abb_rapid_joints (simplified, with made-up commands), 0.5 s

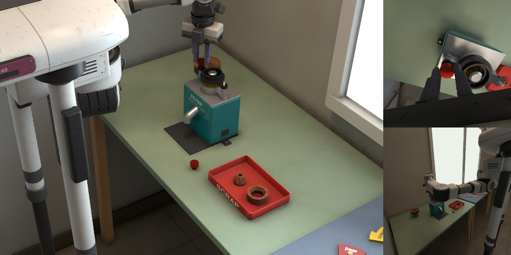R joints -77 89 81 104 88 99 121, 688 214 224, 0 0 -100, 53 -85 0, 24. Torso joints 670. Base. Camera -245 -1120 1212, 44 66 -61, 83 -55 2
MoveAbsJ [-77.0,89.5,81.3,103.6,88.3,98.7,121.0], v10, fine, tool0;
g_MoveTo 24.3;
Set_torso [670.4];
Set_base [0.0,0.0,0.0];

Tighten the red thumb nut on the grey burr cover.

MoveAbsJ [-76.8,89.5,81.5,103.4,88.4,98.7,147.3], v10, fine, tool0;
g_MoveTo 36.3;
Set_base [0.0,-0.1,0.0];
